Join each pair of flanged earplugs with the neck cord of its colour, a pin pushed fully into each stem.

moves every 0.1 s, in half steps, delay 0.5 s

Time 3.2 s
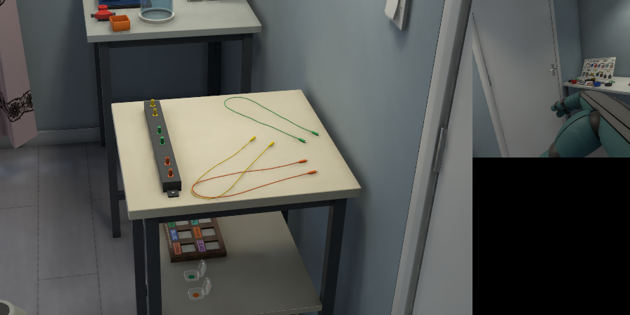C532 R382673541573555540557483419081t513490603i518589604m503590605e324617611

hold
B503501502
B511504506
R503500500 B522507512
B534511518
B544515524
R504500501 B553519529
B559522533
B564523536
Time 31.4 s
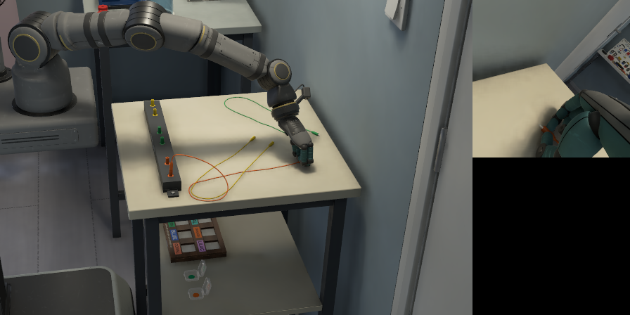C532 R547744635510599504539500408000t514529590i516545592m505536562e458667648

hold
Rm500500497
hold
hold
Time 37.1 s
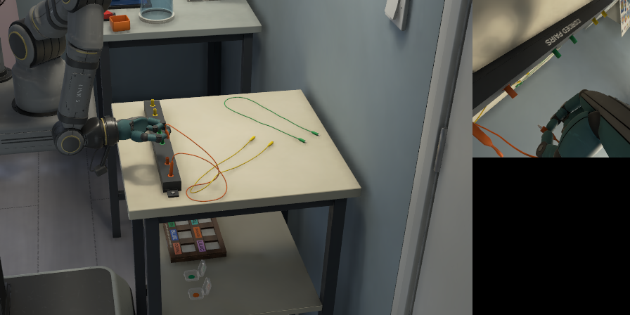C532 R471718621595500468532500595000t515531590i516545592m506537553e431639625

hold
hold
R502502501502500501500
R502510501505500506500t503519487i505481483e492498494
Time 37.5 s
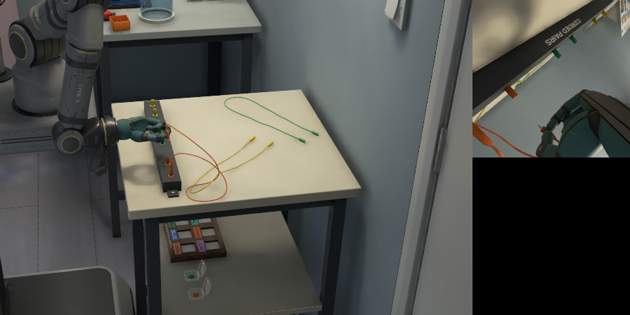C532 R471718621595500468532500595000t515531590i516545592m506537553e431639625

R502520501510500513500t503521485i505480481e486498489
R501530498517500520500t504523484i506478480e487498488
R500538497521500526500t503520488i505481484m500501499
R500538497519500524500t502515492i504484488
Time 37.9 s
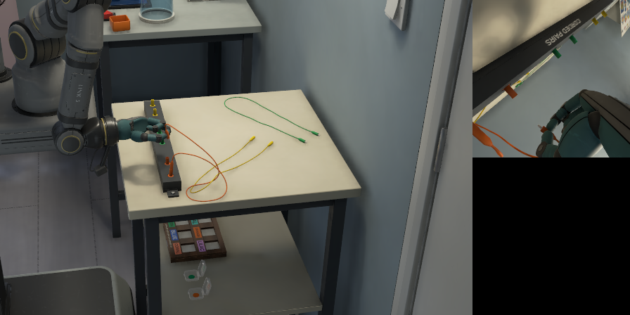C532 R471718621595500468532500595000t515531590i516545592m506537553e431639625

R500536500516500519500t501511495i503487491
R502526501
R502518501
R502510501t501511494i503488491
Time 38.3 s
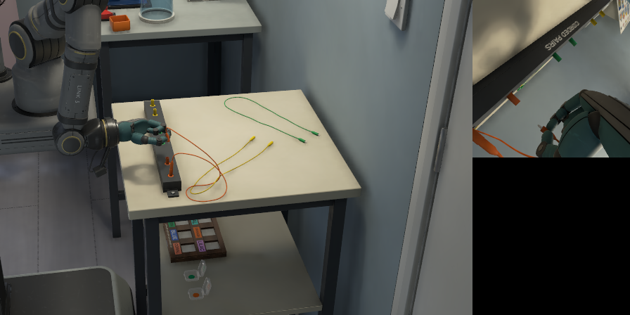C532 R471722621594509468532496595000t515531590i516545592m505537553e430639624

hold
hold
hold
hold
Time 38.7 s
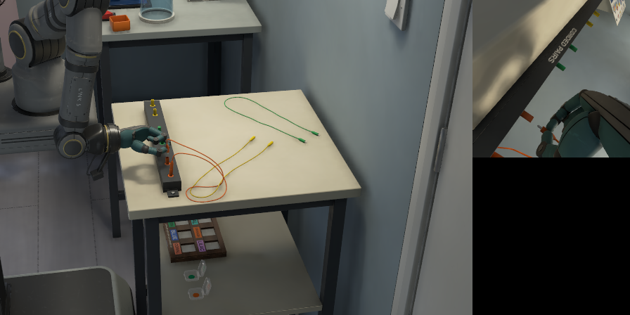C532 R471728621593521470533492594000t515531591i516544592m505538552e431641623

hold
hold
R500498500
hold
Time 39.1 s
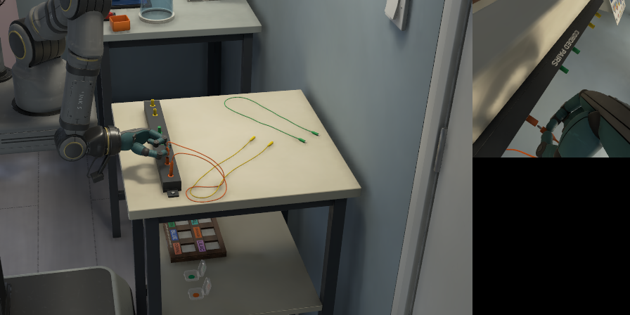C532 R471729621593521470533492594000t515530591i516544592m505538552e431642622

hold
hold
hold
hold
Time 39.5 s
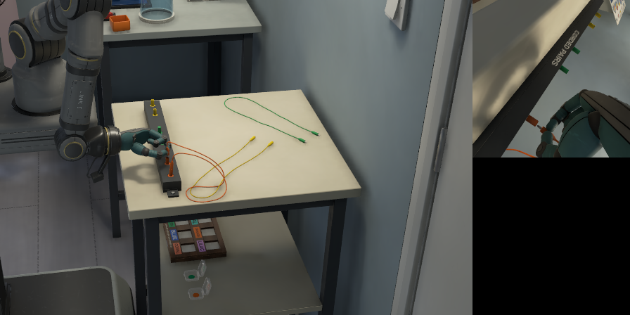C532 R471729621593521470533492594000t515530591i516544592m505538552e431641622

hold
hold
hold
hold
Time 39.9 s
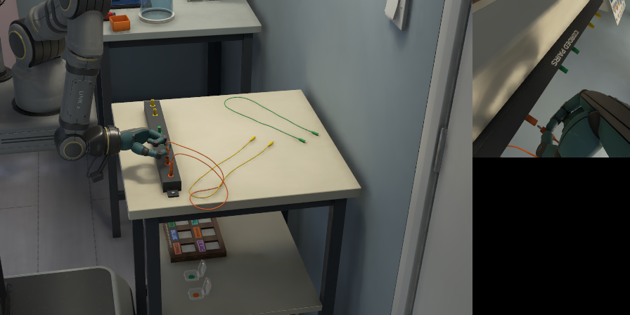C532 R471729621593521470533492594000t515530591i516544592m505538552e431641623

hold
hold
hold
hold
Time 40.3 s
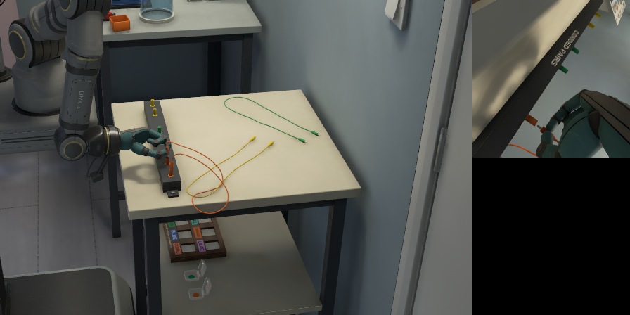C532 R471729621593521470533492594000t515530591i516544592m505538552e431641623

hold
hold
hold
hold
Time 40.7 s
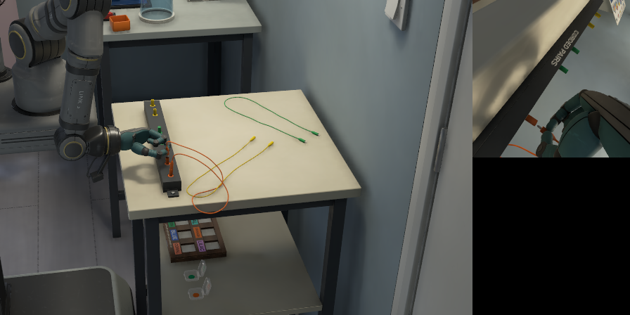C532 R471729621593521470533492594000t515530591i516544592m505538552e431641623

hold
hold
hold
hold
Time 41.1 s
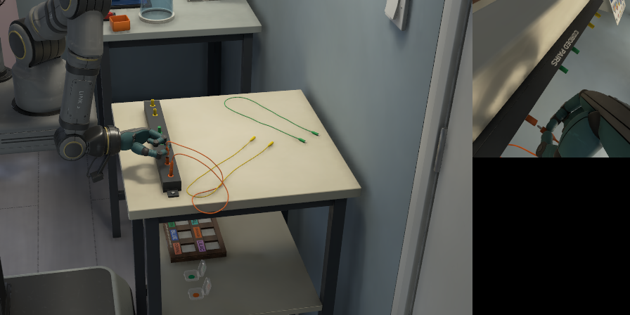C532 R471729621593521470533492594000t515530591i516544592m505538552e431641623

hold
hold
hold
hold
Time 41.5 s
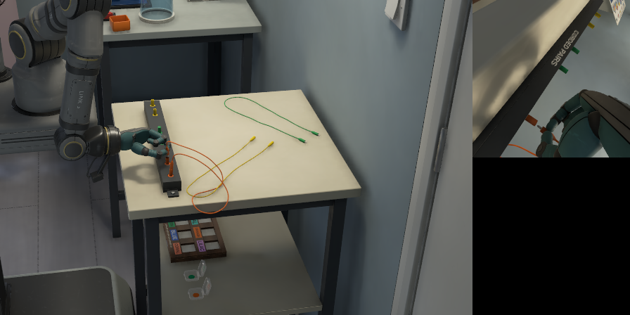C532 R471729621593521470533492594000t515530591i516544592m505538552e431641623

hold
R499500502498498509500
R497500500499496514500
R497502500498496513500
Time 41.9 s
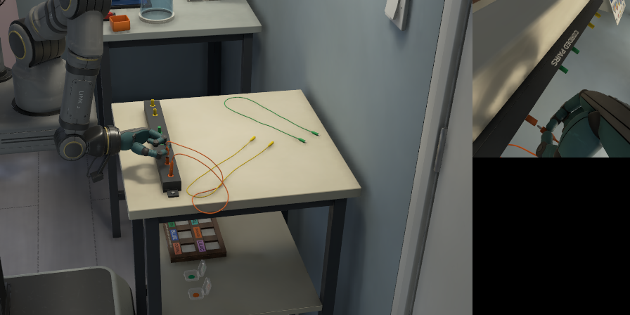C532 R471729621593521470533492594000t515530591i516544592m505538552e431641623

R500504500498498509500
R503504502
R506504502
R503504502
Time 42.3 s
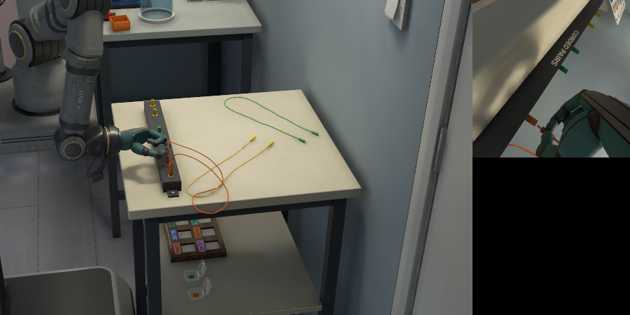C532 R471729621593523470532493594000t515530591i516544592m505538552e431640624

R500506500
R500508500t501514492i503486489m500500501
R500510500t502516490i504484487
Rt502518489i504482485
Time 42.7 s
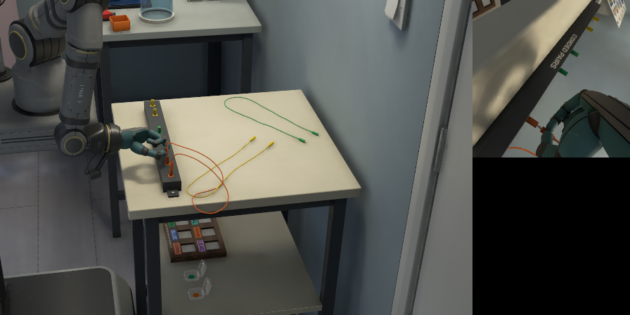C532 R471729621592528471531495595000t515530591i516544592m505538552e431639625

Rt503520487i505481483
Rt504522485i505479480
Rt504522484
Ri506478479
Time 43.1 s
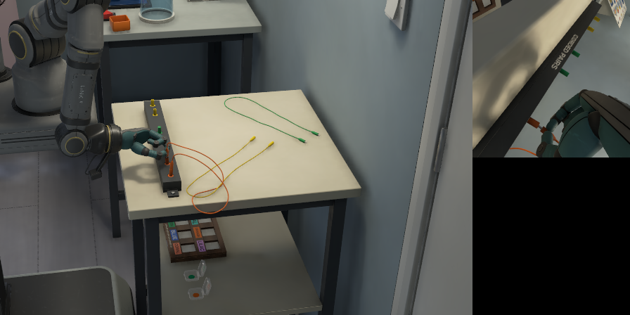C532 R471730622592528471531495595000t514531591i516544592m505538552e431639625

hold
hold
hold
hold
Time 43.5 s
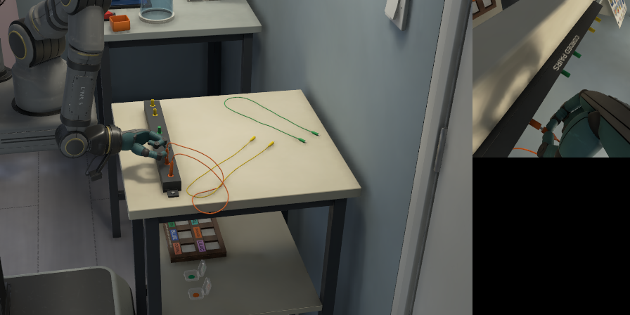C532 R471730622592528471531495595000t514531590i516544592m505538553e431640624

hold
hold
hold
hold
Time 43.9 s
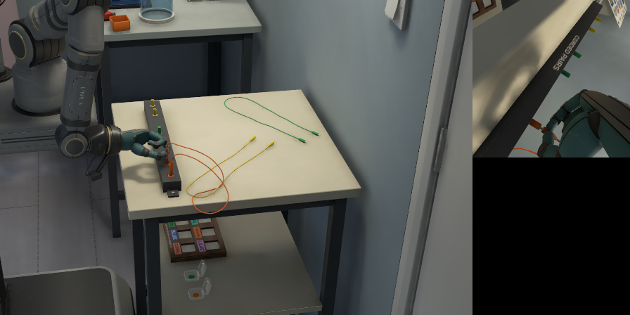C532 R471730622592528471531495595000t514531590i516545592m505538553e431640624

hold
hold
hold
hold
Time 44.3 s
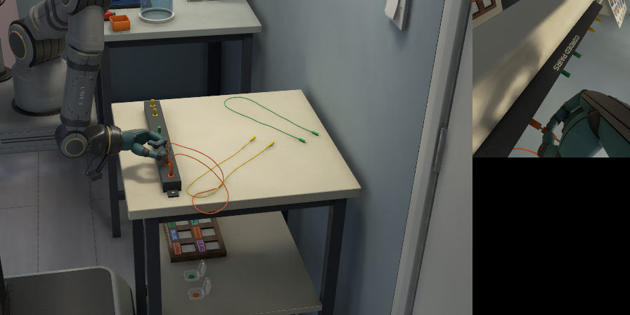C532 R471730622592528471531495595000t514531590i516545592m505538553e431640624

R502504501501500498500
R502508501505500494500
R500512500508500489500
R500514500507500490500
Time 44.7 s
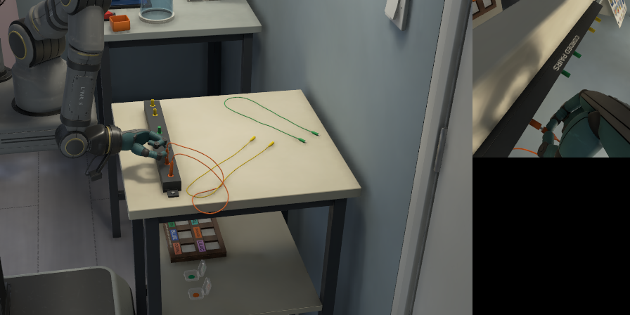C532 R471730622592528471531495595000t514531590i516545592m505538553e431640624

R500516500
hold
hold
Rt507521485
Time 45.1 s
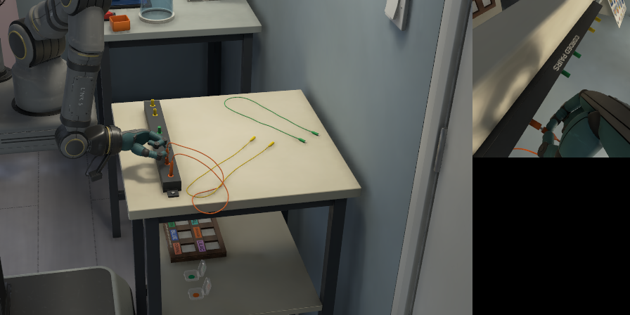C532 R471731622592526471531493595000t513532590i516545593m505538553e432642623

hold
hold
R502502501
R502496501
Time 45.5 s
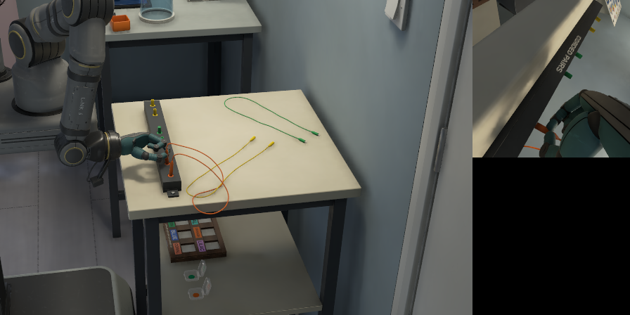C532 R471732622593523472531490595000t512532590i516544592m505538553e432644621

R500494500
R499492502
R499498502t506518488i505482483m500500499
R500504503t505514492i504485487
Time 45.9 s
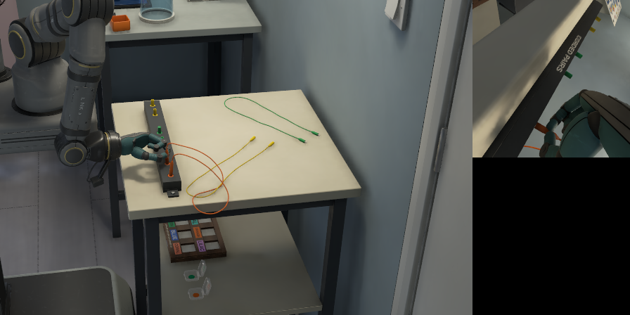C532 R471732622593523472531490595000t512532590i516544592m505538553e432644621

Rt505510495i503488491
Rt505511494i503488490
R500502500
Rt505514492i504486488
